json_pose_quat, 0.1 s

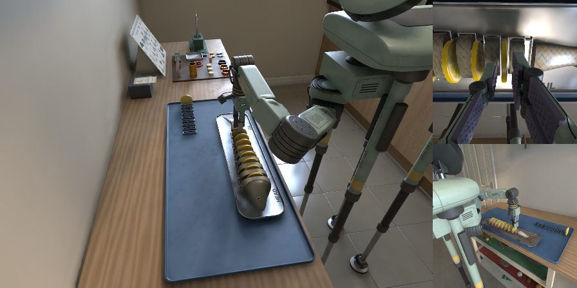R 512 -98 84, 1 -1 -100, 0 -100 1, 18. Base. Camera 708 758 700, -9 -77 -63, -99 14 -2
{"arm": {"position": [0.512, -0.098, 0.084], "rotation": [0.005, 1.000, 0.001, 0.003], "gripper": 0.018}, "base": [0.000, 0.000, 0.000]}

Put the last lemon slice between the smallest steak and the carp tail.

{"arm": {"position": [0.520, -0.113, 0.105], "rotation": [0.005, 1.000, 0.001, 0.002]}}
